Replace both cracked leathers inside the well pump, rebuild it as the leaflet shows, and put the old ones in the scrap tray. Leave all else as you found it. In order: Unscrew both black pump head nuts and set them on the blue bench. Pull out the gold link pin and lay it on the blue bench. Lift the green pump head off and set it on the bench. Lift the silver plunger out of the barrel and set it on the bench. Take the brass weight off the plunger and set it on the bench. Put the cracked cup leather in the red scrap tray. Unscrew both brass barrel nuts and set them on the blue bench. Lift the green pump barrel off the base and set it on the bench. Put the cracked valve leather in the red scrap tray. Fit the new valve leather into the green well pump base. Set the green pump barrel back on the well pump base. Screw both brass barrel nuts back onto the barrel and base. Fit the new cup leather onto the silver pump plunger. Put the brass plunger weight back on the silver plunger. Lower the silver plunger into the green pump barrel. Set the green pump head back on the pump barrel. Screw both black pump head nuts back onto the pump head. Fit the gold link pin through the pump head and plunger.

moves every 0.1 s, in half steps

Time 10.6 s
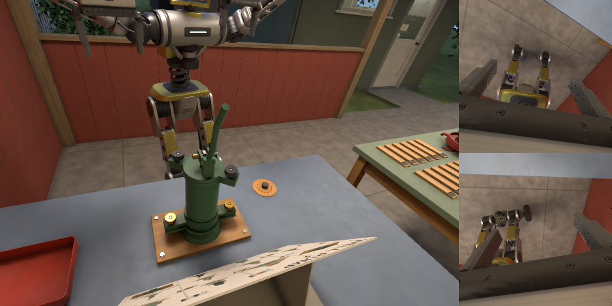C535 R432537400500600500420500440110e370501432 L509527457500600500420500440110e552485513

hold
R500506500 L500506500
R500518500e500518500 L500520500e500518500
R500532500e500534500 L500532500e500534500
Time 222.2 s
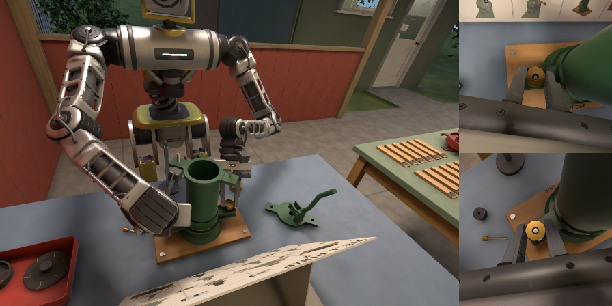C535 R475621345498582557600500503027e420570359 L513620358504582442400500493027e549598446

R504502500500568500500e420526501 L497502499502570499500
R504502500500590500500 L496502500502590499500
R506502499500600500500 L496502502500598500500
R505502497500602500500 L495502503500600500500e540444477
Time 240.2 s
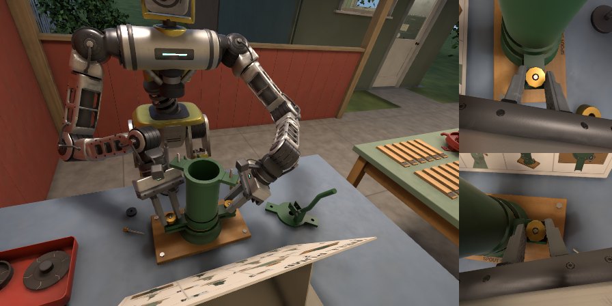C535 R476621342536582455423499436029e395606391 L512621359444582489481500598028e559582434

L500500500
hold
L500500500500524500500
R499502503502502499500 L499500503500554500500
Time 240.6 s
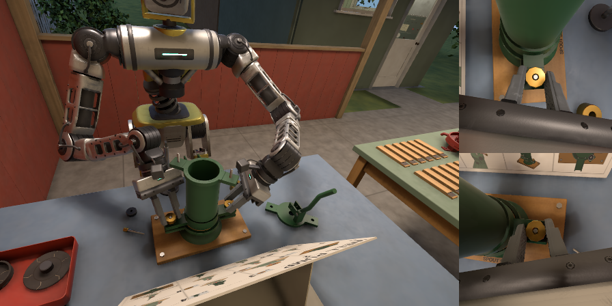C535 R476621342536582455423499436029e395606391 L512621359442582495491500600029e559582433

L499500503499584498500
L500502504499602498500
L502502504499608498500
L504500503499606498500
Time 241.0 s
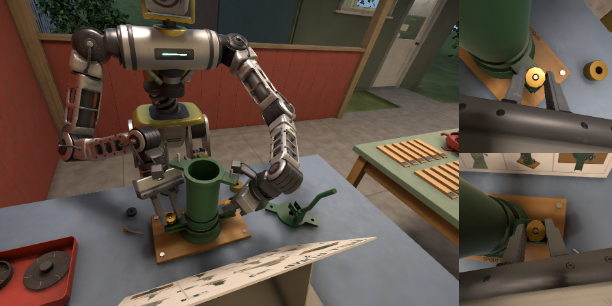C535 R476621342536582455423499436029e395606391 L512621360453582534558500581029e548574415

L503498501500572500500
L501498502500534500500
hold
hold
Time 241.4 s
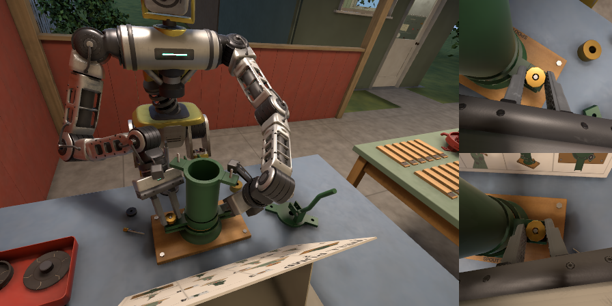C535 R476621342536582455423499437029e395606391 L512621360462582543575500566029e540570408

R499502503502502499511 L500498500500502500511
hold
hold
hold
hold
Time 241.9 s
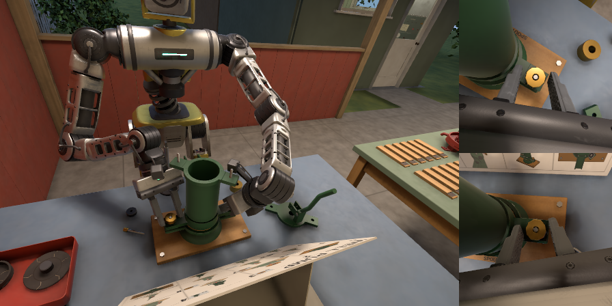C535 R476621343536582455422500437040e395606391 L512621360462582544576500566040e539569407

R496490505 L504492495
R489478510 L511482490
R471470510500502500500 L516474487500498500500
R453468501500504500540 L522470491500496500500
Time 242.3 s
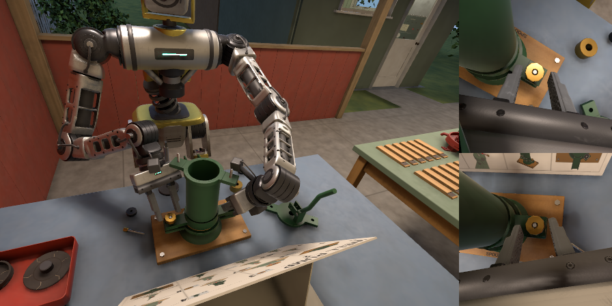C535 R473617344536582455422500438040e393606391 L514618358462582543575500566040e539567406

R433470474497510499540 L519474506498482501500e546494524
R419474442497514499530 L515482529501464502518e581510558
R416482424499516498500 L511490553502450504500e599530589
R418492418499514498500 L509492567502440504500
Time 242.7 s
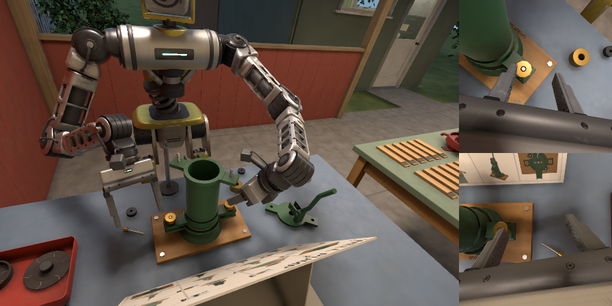C535 R457612334533581451417501445087e383602390 L518613363453581533558501581058e553569416

R420500413497516499500 L512496577503434505500
R418508405496524500500 L515504582503428505500
R418518396496528500500 L517516581503424505500
R420526392496526500500 L516526579502422508500
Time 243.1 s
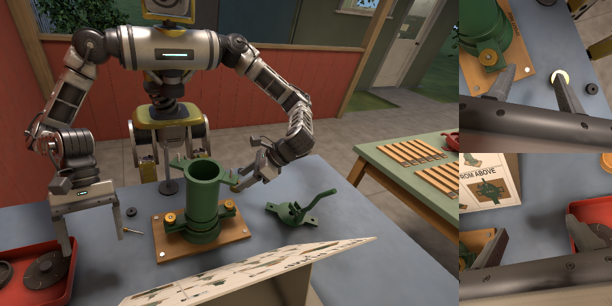C535 R440614314525580445409500459087e376599388 L521614380440580506510501599058e570575447

R425532392496524500500 L518534574499424507500
R425534392496522500500 L518540571499428507500
R425534392495522498500 L517540559500438504500
R425536392496522500500 L508536538500454504500
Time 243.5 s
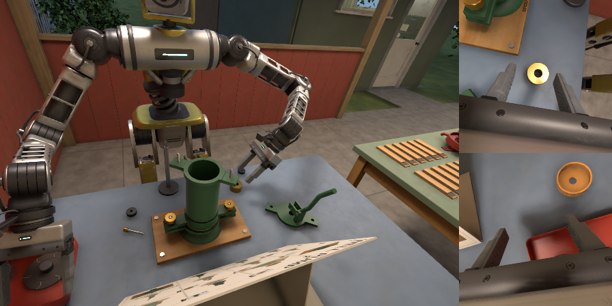C535 R423621291516578440403500474087e377596383 L524622394443577473459501591058e576568477

R431538396496520500500 L498530519499472503500
R440536405497518499500 L491528505501488502500
R457532425497514499500 L490522498e499506494
R480528452 L495512498500500500500
